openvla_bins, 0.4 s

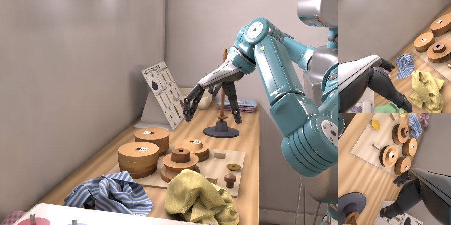R 207 -100 1567, -10 57 81, -72 52 -46, 80, tips 15 -1 124, 21 94 126, 4 94 125. L 107 10 969, -2 97 24, 98 7 -21, 96, tips 15 12 123, 21 -106 124, 4 -106 125. Base. Camera 1289, 2 -97 -24

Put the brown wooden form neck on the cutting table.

98 156 70 109 176 155 213 128 128 128 128 128 128 128 128 128 128 128 128 128 128 128 255 128 128 128 128 128 128 128 128 128 128 128 128
